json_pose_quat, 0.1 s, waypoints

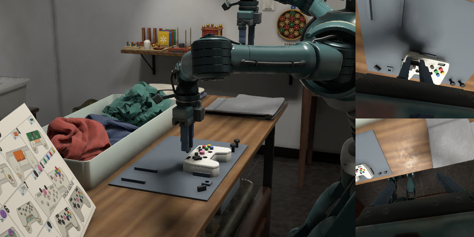R 378 -261 1130, 0 0 -100, 0 -100 0, 110. L 430 188 908, 0 0 -100, 0 -100 0, 23. Base. Camera -34 1413 1381, 36 -89 -29, -93 -37 -1
{"right": {"position": [0.378, -0.261, 1.130], "rotation": [0.000, -1.000, 0.000, 0.000], "gripper": 0.110}, "left": {"position": [0.430, 0.188, 0.908], "rotation": [0.001, -1.000, 0.000, -0.002], "gripper": 0.023}, "base": [0.000, 0.000, 0.000]}

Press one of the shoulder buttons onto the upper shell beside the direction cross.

{"left": {"position": [0.430, 0.188, 0.876], "rotation": [0.001, -1.000, 0.005, -0.001], "gripper": 0.000}}
